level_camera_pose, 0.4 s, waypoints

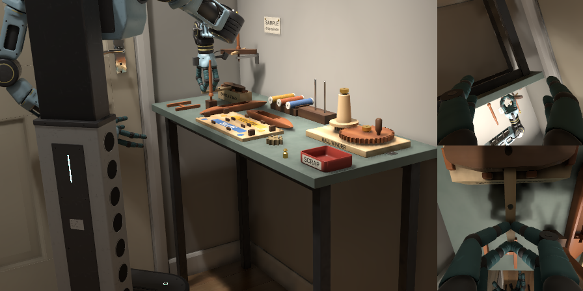R -63 441 2247, 0 100 3, 45 3 -89, 0, tips 19 -7 128, 19 9 129, -19 7 128, -19 -5 128. L -343 563 2118, 71 21 67, -58 -36 73, 112, tips 19 66 131, 19 -66 131, -19 -66 131, -19 66 131. Base. Camera 1307, -1 29 96, 100 5 0
R484610812500600503545503411000t500500500i500500500m500500500r500500500 L414641779571521567442464573112t500500500i500500500m500500500r500500500 B500500500

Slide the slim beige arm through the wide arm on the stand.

R497610818497600504545505411000t500519489i500470479m500472481r500527480
